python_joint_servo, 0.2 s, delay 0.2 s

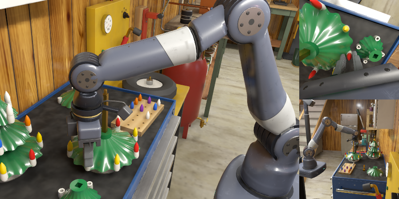R joints -40 38 69 0 73 -4, 452 334 72, 0 0 -100, -71 71 -1, 21. Torso joints 524. Base. Camera 89 762 529, 40 -79 -46, -87 -49 9
arm.servo_j([-0.707, 0.667, 1.205, -0.005, 1.267, -0.077])
arm.gripper.move(0.021)
torso.move(0.524)
base.move(0.000, 0.000, 0.000)

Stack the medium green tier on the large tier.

arm.servo_j([-0.681, 0.627, 1.088, -0.002, 1.418, -0.103])
arm.gripper.move(0.024)
